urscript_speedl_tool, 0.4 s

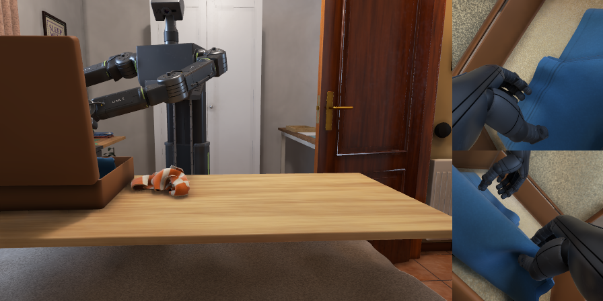R -617 203 1081, 4 98 -17, 20 -18 -96, 2, tips 15 39 101, 14 55 105, 3 52 105, -11 49 103, -24 49 92. L -486 223 984, 6 98 20, 26 -21 94, 50, tips 13 -8 105, 18 -71 105, 3 -71 105, -10 -71 103, -23 -72 92. Base. Camera 1090, 0 15 99, 100 0 0

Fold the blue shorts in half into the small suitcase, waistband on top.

speedl(in_tool([0.000, 0.000, 0.000, 0.00, 0.00, 0.00]), a=5) # right
rq_move(255) # right
set_thumb([0.000, 0.000, 0.000]) # right
set_index([0.000, 0.000, 0.000]) # right
set_middle([0.000, 0.000, 0.000]) # right
set_ring([0.000, 0.000, 0.000]) # right
set_little([0.000, 0.000, 0.000]) # right
speedl(in_tool([0.000, -0.009, 0.041, 0.00, 0.00, 0.00]), a=5) # left
rq_move(96) # left
set_thumb([0.000, 0.000, 0.000]) # left
set_index([0.000, 0.000, 0.000]) # left
set_middle([0.000, 0.000, 0.000]) # left
set_ring([0.000, 0.000, 0.000]) # left
set_little([0.000, 0.000, 0.000]) # left
set_base([0.000, 0.000, 0.000])
